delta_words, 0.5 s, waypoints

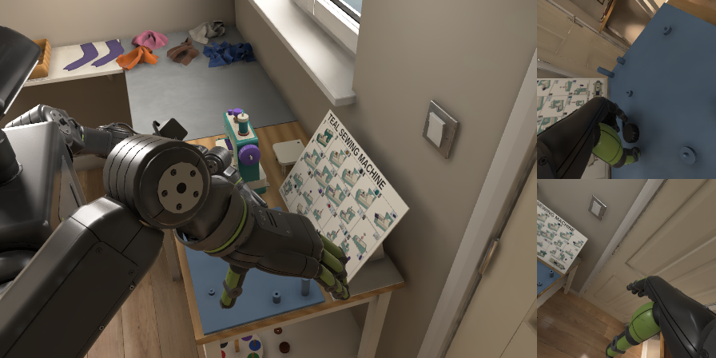R 7 419 313, 0 100 0, 96 0 29, 96, tips 15 -12 123, 21 106 124, 4 106 125, -13 107 122, -28 104 102. L -46 905 864, 28 94 18, -54 -1 84, 33, tips 15 -13 124, 15 -80 125, 6 -43 74, -10 -40 66, -21 -40 59. Base. Camera 930, -1 64 77, 100 1 0

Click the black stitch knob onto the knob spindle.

R tipaway 0 L right 0 close 13t500491500i500509500m499500500r500500500l500500500 B500500500
